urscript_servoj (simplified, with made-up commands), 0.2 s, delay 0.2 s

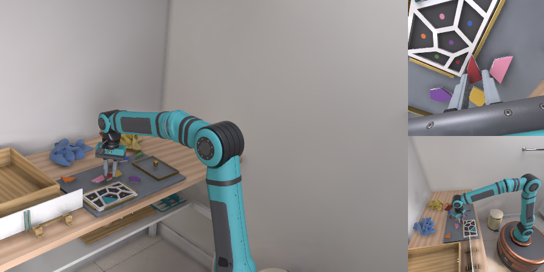R joints -15 12 95 0 72 49, 750 185 61, 0 0 -100, 56 83 0, 22. Base. Camera -672 705 916, 76 -51 -40, -51 -85 11
servoj([-0.2618, 0.2182, 1.6587, 0.0025, 1.2583, 0.8530])
rq_move(205)
set_base([0.000, 0.000, 0.0000])

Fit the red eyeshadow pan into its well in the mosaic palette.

servoj([-0.2480, 0.1730, 1.7265, -0.0070, 1.2389, 1.5353])
rq_move(208)
set_base([0.000, 0.000, 0.0001])
